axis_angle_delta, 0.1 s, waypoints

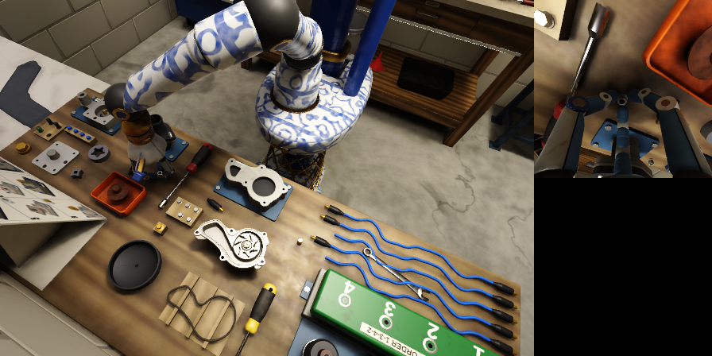R 493 -206 15, 0 0 -100, 1 -100 0, 19, tips 0 -17 147, 16 9 147, -16 9 147. Base. Camera 753 231 671, -50 -22 -84, -47 88 5

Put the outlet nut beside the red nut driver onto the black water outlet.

position: 0.0 0.1 -0.3; rotation: 0.68 0.71 0.17 0.2; gripper: 0.7; thumb: 0.0 0.5 0.0; index: -0.5 -0.3 -0.1; middle: 0.6 -0.3 -0.1
base: 0.0 0.0 0.0
